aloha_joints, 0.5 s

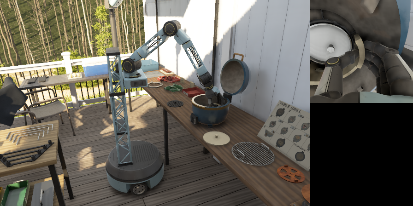R joints 38 47 1 103 59 17 -101, 713 -399 137, 44 0 -90, 89 15 44, 11, tips 0 -18 176, 30 13 177, 0 16 178, -30 13 177. Torso joints 614. Base. Camera -114 -1984 894, 17 91 -38, 98 -20 -5
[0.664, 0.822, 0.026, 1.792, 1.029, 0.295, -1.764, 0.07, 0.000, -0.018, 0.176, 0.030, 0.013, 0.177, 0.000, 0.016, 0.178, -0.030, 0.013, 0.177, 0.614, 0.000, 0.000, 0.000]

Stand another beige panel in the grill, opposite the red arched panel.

[0.653, 0.860, 0.014, 1.770, 1.017, 0.301, -1.749, 0.00, 0.000, -0.011, 0.173, 0.030, 0.012, 0.176, 0.000, 0.010, 0.176, -0.030, 0.011, 0.176, 0.614, 0.000, 0.000, 0.000]
